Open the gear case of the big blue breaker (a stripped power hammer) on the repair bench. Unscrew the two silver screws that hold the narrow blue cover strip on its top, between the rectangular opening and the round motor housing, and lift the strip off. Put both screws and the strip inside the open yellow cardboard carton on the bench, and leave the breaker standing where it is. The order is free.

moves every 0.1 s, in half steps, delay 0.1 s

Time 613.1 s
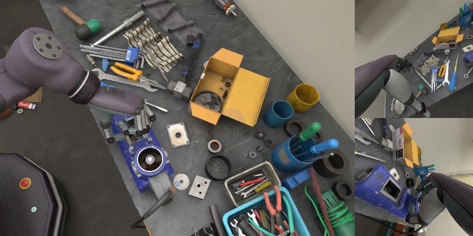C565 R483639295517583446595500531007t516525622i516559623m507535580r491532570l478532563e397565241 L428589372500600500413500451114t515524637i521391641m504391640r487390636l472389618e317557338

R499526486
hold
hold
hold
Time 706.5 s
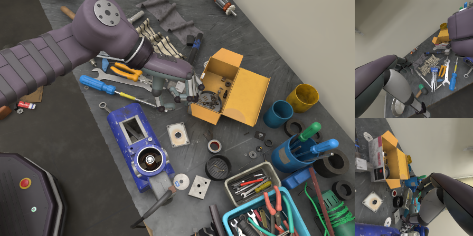C565 R509631313520581445597490521007t516525622i516559623m506535580r491532570l478532563e406585269 L428589372500600500413500451114t515524637i521391641m504391640r487390636l472389618e317557338

R458508466501550510500
R458508466500548512500
R458508466498548511500
R459512467499546509500
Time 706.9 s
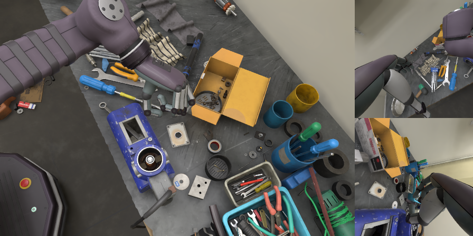C565 R501632308500582443600495494007t516525622i516559623m506535580r491532570l478532563e407590273 L428589372500600500413500451114t515524637i521391641m504391640r487390636l472389618e317557338

R462518466499542509500
R466526466500536507500
R471536467500528507500
R479546469500518504500
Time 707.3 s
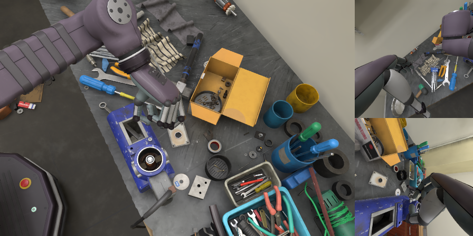C565 R495636303486582444597499474007t516525622i516559623m506535580r491532570l478532563e408593275 L428589372500600500413500451114t515524637i521391641m504391640r487390636l472389618e317557338

R484550472501510503500e506484478
R489540480
hold
hold
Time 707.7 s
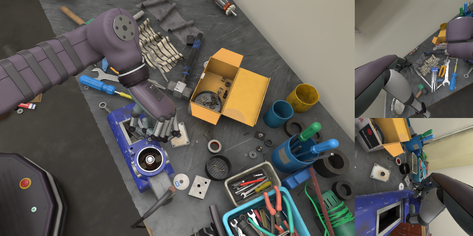C565 R493643299482582446595501469007t516525622i516559623m506535580r491532570l478532563e409591272 L428589372500600500413500451114t515524637i521391641m504391640r487390636l472389618e317557338

hold
R499500497
hold
R499502497
R498508496499502497500
R498514496
